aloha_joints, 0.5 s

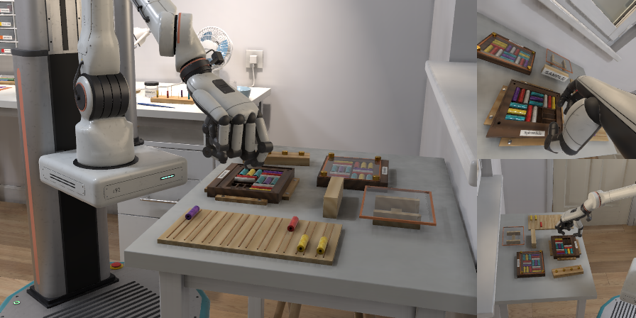R joints 8 -5 127 17 28 -42, 559 -11 53, -1 1 -100, 99 13 -1, 26, tips 24 33 154, 24 100 157, 9 62 104, -14 57 89, -30 55 81. Torso joints 313. Base. Camera 1339 -787 377, -68 68 -27, 71 71 1
[0.141, -0.094, 2.224, 0.301, 0.491, -0.727, 0.19, 0.024, 0.033, 0.154, 0.024, 0.100, 0.157, 0.009, 0.062, 0.104, -0.014, 0.057, 0.089, -0.030, 0.055, 0.081, 0.313, 0.000, 0.000, 0.000]

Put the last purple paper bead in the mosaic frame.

[0.145, -0.057, 2.182, -0.249, 0.440, 0.094, 0.19, 0.024, 0.033, 0.154, 0.024, 0.099, 0.157, 0.009, 0.062, 0.106, -0.014, 0.057, 0.093, -0.030, 0.055, 0.084, 0.313, 0.000, 0.000, 0.000]
